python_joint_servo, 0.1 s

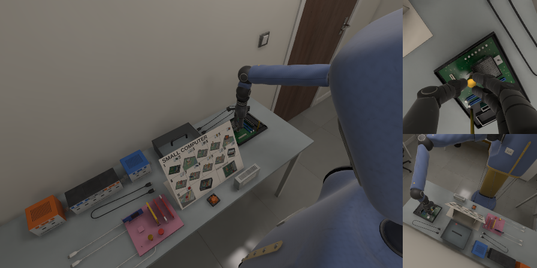R joints 66 62 -84 84 -74 -10 150, 729 -590 79, 0 -1 -100, 76 -65 1, 8, tips 0 -16 176, 15 14 177, -15 15 177. Torso joints 855. Base. Camera 135 196 1065, 52 -42 -74, -65 -76 -3
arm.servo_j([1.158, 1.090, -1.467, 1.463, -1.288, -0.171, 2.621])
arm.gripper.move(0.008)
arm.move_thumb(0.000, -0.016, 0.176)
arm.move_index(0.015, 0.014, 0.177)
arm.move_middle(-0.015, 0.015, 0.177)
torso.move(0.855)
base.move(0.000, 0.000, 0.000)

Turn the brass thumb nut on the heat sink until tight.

arm.servo_j([1.139, 1.085, -1.437, 1.454, -1.300, -0.178, 2.822])
arm.gripper.move(0.000)
arm.move_thumb(0.000, -0.011, 0.173)
arm.move_index(0.015, 0.011, 0.176)
arm.move_middle(-0.015, 0.012, 0.176)
